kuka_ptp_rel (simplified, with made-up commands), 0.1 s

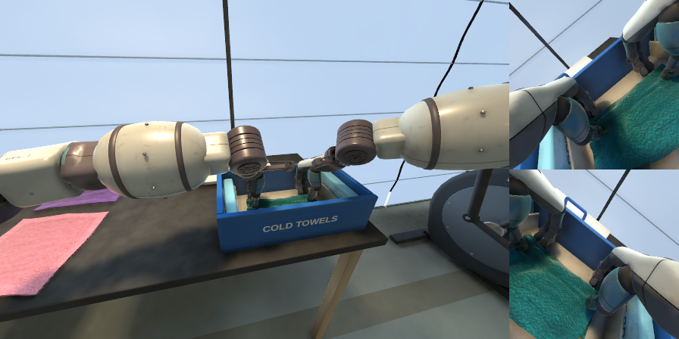R joints -6 119 38 122 71 -48 58, 714 -292 49, 0 0 -100, 99 13 0, 24, tips 21 36 153, 30 80 154, 6 80 155. L joints 130 24 -90 112 57 -83 79, 719 -108 47, 0 0 -100, -98 19 0, 24, tips 21 -36 153, 30 -80 154, 6 -80 154. Torso joints 254. Base. Head -11 29. Camera 275 -18 408, 86 -17 -48, -20 -98 0

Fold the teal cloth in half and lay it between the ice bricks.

R: PTP_REL {A1 0.78, A2 0.01, A3 0.14, A4 0.02, A5 1.01, A6 -0.49, A7 -0.57}
R: GRIP(25.5)
L: PTP_REL {A1 0.42, A2 -0.06, A3 0.57, A4 0.02, A5 0.66, A6 -0.50, A7 -0.22}
L: GRIP(25.8)
